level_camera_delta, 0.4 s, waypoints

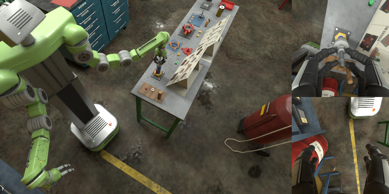R -458 1046 17, 0 100 0, 65 0 76, 126, tips 18 -74 147, 18 74 147, -18 74 147, -18 -74 147. L 144 1052 889, 0 100 0, 97 0 -24, 23, tips 18 20 146, 18 -19 146, -18 -12 144, -18 12 144. Base. Camera 1261, 3 88 47, 100 -3 0

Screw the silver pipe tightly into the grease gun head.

R500500500500500500500 L516500503501393500504t500502500i500497500m500491503r500509503 B500500500
